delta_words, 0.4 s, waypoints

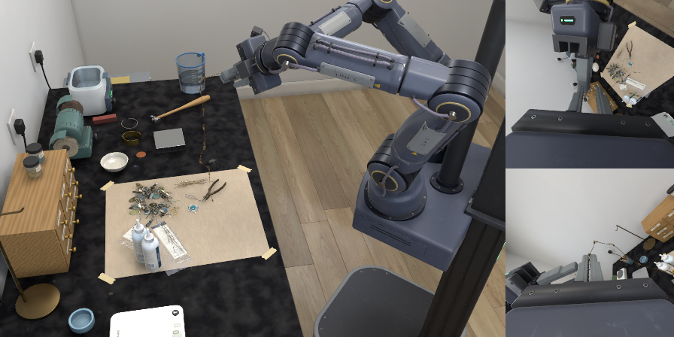R -54 637 1075, -80 0 -60, -30 87 40, 3. L -29 623 1050, -51 65 57, 37 76 -53, 22. Camera 1936, 1 65 76, 100 -1 0

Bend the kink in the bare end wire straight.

R right 0 close 3 L near 1 close 22
